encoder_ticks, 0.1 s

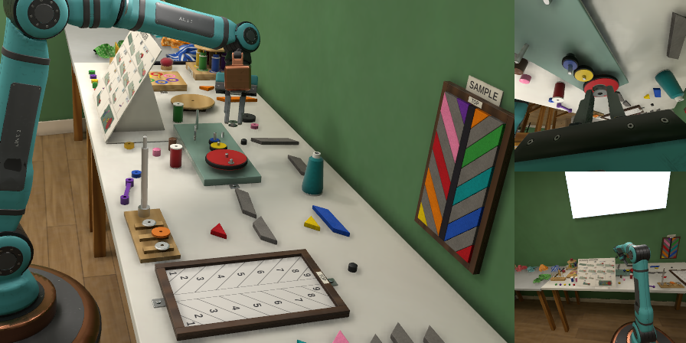R joints 3 7 97 -26 94 128, 652 -133 115, -33 -42 -85, 78 -62 1, 24. Base. Camera -290 -1436 690, 57 71 -41, 80 -59 8
2087,2132,3156,1750,3120,3503,24,0,0,2048

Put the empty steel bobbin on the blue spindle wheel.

2052,2114,3195,1778,3126,3562,0,0,0,2048
